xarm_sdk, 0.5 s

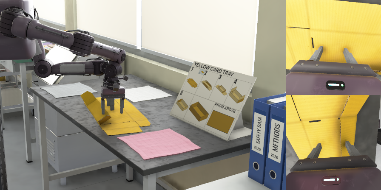R 493 -60 837, -4 0 -100, -99 -16 4, 81. L 496 100 815, 1 0 -100, 16 -99 0, 70. Base. Camera 342 -2146 1523, 14 95 -28, 99 -14 0
right.set_servo_cartesian([493.4, -59.8, 837.2, 177.5, 0.4, -80.7])
right.set_gripper_position(628)
left.set_servo_cartesian([495.7, 100.1, 814.9, 180.0, -0.5, 9.2])
left.set_gripper_position(538)
base.move(0.0, 0.0, 0.0)

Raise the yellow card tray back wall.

right.set_servo_cartesian([496.4, -60.3, 827.2, 179.6, 0.3, -80.8])
right.set_gripper_position(617)
left.set_servo_cartesian([493.3, 100.5, 808.3, 180.2, 0.2, 9.0])
left.set_gripper_position(539)
